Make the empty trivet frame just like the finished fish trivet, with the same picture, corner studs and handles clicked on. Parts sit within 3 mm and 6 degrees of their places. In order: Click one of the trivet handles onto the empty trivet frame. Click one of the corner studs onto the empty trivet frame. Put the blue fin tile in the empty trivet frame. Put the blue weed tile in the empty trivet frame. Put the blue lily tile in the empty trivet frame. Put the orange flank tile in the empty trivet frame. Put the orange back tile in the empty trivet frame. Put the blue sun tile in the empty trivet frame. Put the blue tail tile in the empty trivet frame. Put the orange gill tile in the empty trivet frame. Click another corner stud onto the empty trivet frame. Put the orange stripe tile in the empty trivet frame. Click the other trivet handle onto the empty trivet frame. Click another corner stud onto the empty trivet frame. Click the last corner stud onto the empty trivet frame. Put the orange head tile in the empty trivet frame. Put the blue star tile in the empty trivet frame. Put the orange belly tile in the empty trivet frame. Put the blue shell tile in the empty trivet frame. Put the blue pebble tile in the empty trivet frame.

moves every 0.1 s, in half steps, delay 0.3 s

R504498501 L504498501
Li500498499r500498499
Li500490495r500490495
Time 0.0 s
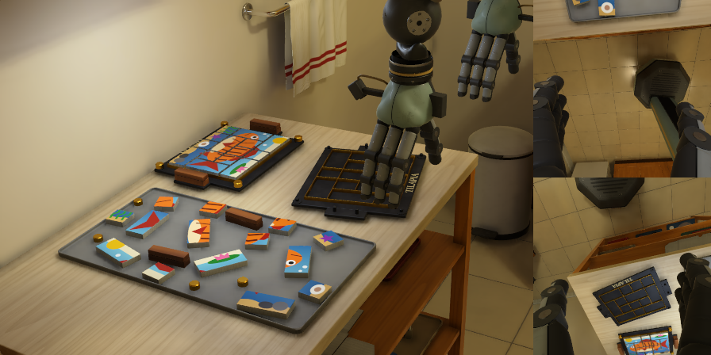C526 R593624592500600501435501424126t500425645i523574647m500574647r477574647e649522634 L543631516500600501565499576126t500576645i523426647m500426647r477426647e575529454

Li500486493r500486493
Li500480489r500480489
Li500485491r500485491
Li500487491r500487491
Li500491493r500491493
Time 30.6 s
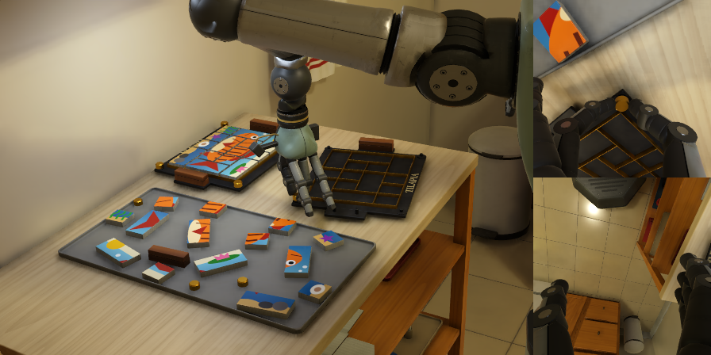C526 R623641598501600500403501525126t500425645i523574647m500574647r477574647e685539566 L503684608500600500453500589014t500517645i523409638m500485646r477405635e479574549

hold
Lt500498500m500504499
Lt500499500m500501500
Lt500501500m500499500
hold
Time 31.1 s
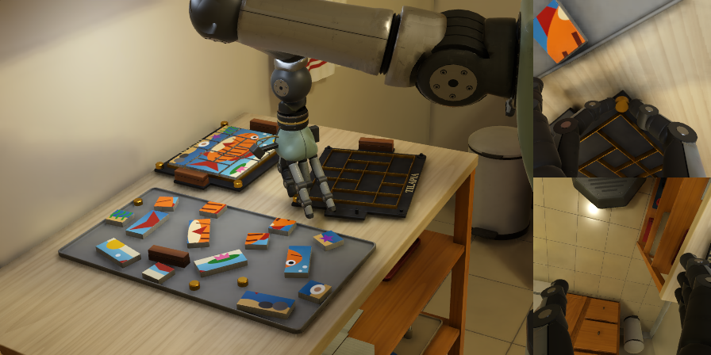C526 R623641598501600500403501525126t500425645i523574647m500574647r477574647e685539566 L503685608500600500453500589015t500517645i523409638m500484647r477405635e479575549

Lt500501500m500499500
Lt500501500m500499500
Lt500503500m500497500
Lt500503500
Lt500503500i500496497r500498498
Li500493495r500495496
L503496496i500491493m500499500r500496496
L503492496t500501500i500493494r500493494
L500488498i500495496
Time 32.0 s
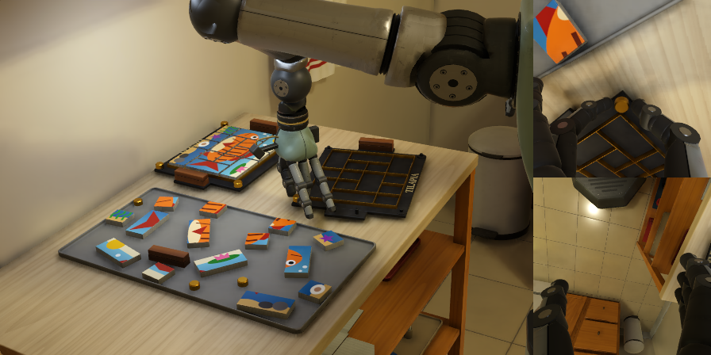C526 R623641598501600500403501525126t500425645i523574647m500574647r477574647e685539566 L503685608500600500453500589023t500521645i523407637m500481647r477405636e479575549

L500484498
L500480498
hold
L503494496
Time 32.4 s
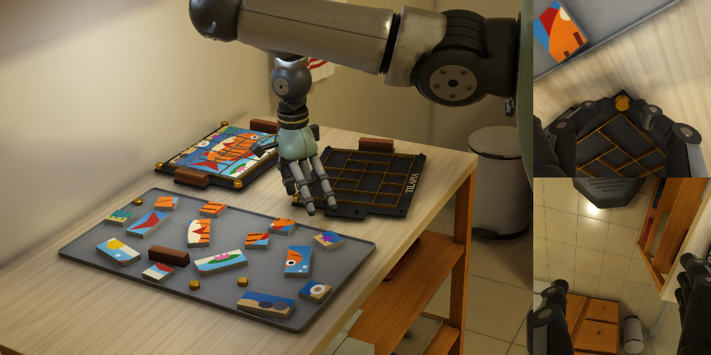C526 R623641598501600500403501525126t500425645i523574647m500574647r477574647e685539566 L503684608500600500453500588024t500522645i523399630m500480647r477399630e479574548

hold
hold
L503498494t500498500m500502500
L507498493t500495500m500505500
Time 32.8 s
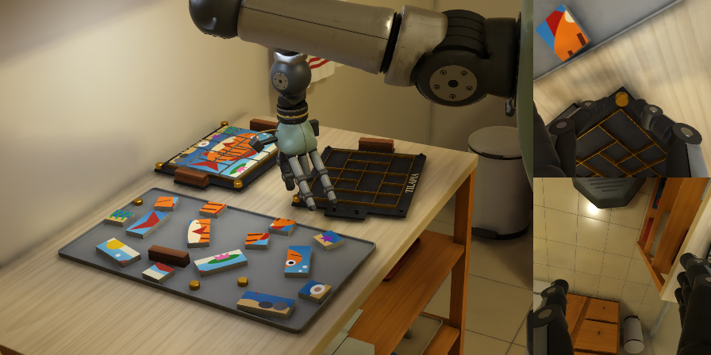C526 R623641598501600500403501525126t500425645i523574647m500574647r477574647e685539566 L503682608500600500453500589025t500522645i523398629m500480647r477398630e479573548

L507496493t500495500m500505500
L507496493t500495500m500505500
L505498493t500495500m500505500
L503500494t500495500m500505500
